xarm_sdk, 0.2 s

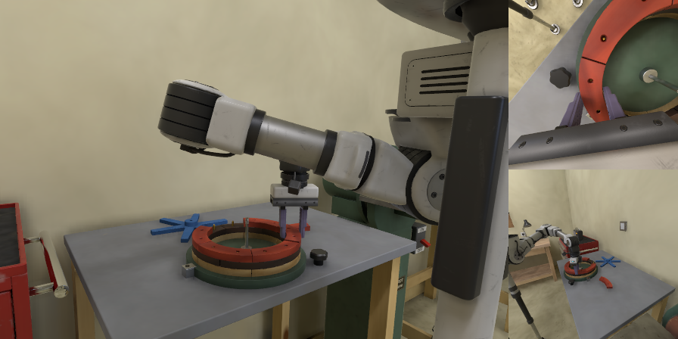R 588 -58 70, 0 0 -100, 50 87 0, 37. Base. Camera -7 499 351, 80 -58 -15, -59 -81 3
arm.set_servo_cartesian([588.4, -57.7, 69.6, -179.9, -0.1, 150.3])
arm.set_gripper_position(286)
base.move(0.0, 0.0, 0.0)

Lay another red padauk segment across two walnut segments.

arm.set_servo_cartesian([588.4, -57.7, 67.6, -179.9, 0.0, 150.4])
arm.set_gripper_position(387)
base.move(0.2, 0.0, 0.0)
